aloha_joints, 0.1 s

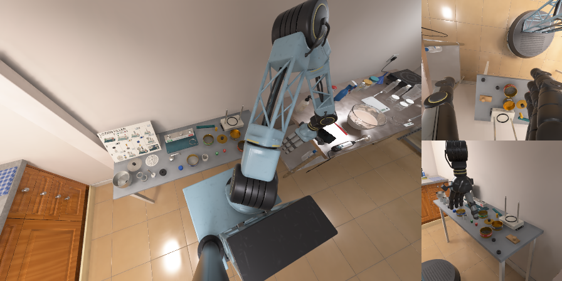R joints 36 48 -47 120 59 39 146, 217 -530 399, 0 0 -100, 0 100 0, 152, tips 0 -92 176, 30 90 178, 0 90 178, -30 90 178. Torso joints 845. Camera 3 176 1201, 48 -20 -85, -39 -92 0
[0.627, 0.831, -0.816, 2.101, 1.026, 0.680, 2.555, 1.00, 0.000, -0.092, 0.176, 0.030, 0.090, 0.178, 0.000, 0.090, 0.178, -0.030, 0.090, 0.178, 0.845]

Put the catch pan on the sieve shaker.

[0.627, 0.831, -0.816, 2.101, 1.026, 0.680, 2.555, 1.00, 0.000, -0.092, 0.176, 0.030, 0.090, 0.178, 0.000, 0.090, 0.178, -0.030, 0.090, 0.178, 0.845]
